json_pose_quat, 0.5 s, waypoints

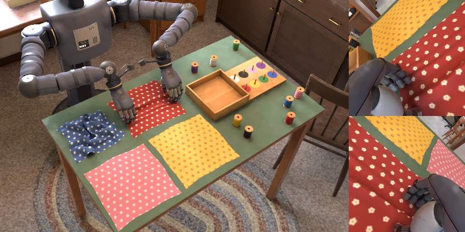R 555 -43 15, 0 0 -100, 100 6 0, 47, tips 15 16 124, 21 77 125, 4 78 125, -12 78 122, -28 80 109. L 558 171 15, 0 0 -100, -100 8 0, 47, tips 15 -16 124, 21 -77 126, 4 -78 125, -13 -78 122, -28 -80 110. Base. Camera 1565 -580 1310, -52 41 -75, 58 81 4
{"right": {"position": [0.555, -0.043, 0.015], "rotation": [0.001, -0.685, -0.728, -0.001], "gripper": 0.047, "thumb": [0.015, 0.016, 0.124], "index": [0.021, 0.077, 0.125], "middle": [0.004, 0.078, 0.125], "ring": [-0.012, 0.078, 0.122], "little": [-0.028, 0.080, 0.109]}, "left": {"position": [0.558, 0.171, 0.015], "rotation": [0.001, 0.678, -0.735, 0.001], "gripper": 0.047, "thumb": [0.015, -0.016, 0.124], "index": [0.021, -0.077, 0.126], "middle": [0.004, -0.078, 0.125], "ring": [-0.013, -0.078, 0.122], "little": [-0.028, -0.080, 0.110]}, "base": [0.000, 0.000, 0.000]}

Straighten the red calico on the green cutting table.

{"right": {"position": [0.555, -0.043, 0.013], "gripper": 0.026, "thumb": [0.016, 0.031, 0.122], "index": [0.021, 0.070, 0.124], "middle": [0.004, 0.074, 0.124], "ring": [-0.012, 0.071, 0.122], "little": [-0.027, 0.073, 0.109]}, "left": {"position": [0.558, 0.171, 0.013], "rotation": [0.000, 0.680, -0.733, 0.003], "gripper": 0.025, "thumb": [0.016, -0.032, 0.122], "index": [0.021, -0.068, 0.124], "middle": [0.004, -0.073, 0.124], "ring": [-0.013, -0.071, 0.122], "little": [-0.028, -0.073, 0.110]}}
